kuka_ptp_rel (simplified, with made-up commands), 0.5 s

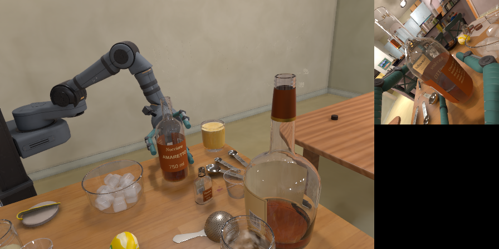R joints 41 11 56 108 -136 94 -43, 247 -634 1022, -51 -85 -11, -86 52 -1, 128. Torso joints 757. Base. Camera -188 -1131 1364, 64 67 -38, 69 -72 -10

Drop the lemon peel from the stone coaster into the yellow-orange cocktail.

PTP_REL {A1 -5.90, A2 -0.99, A3 -11.46, A4 7.47, A5 7.95, A6 1.47, A7 -4.08}
